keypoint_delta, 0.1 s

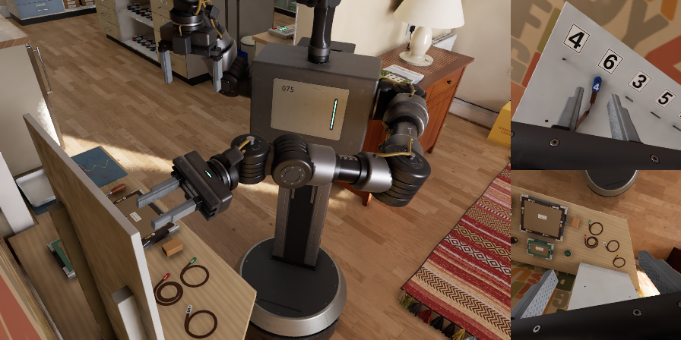R -132 369 793, 0 100 0, 95 0 -30, 110. L -150 416 422, -73 0 -69, -64 -34 68, 34. Camera 1730, 2 62 79, 100 -3 0

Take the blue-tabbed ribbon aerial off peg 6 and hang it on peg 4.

R500500500 L486503490503502497498499503
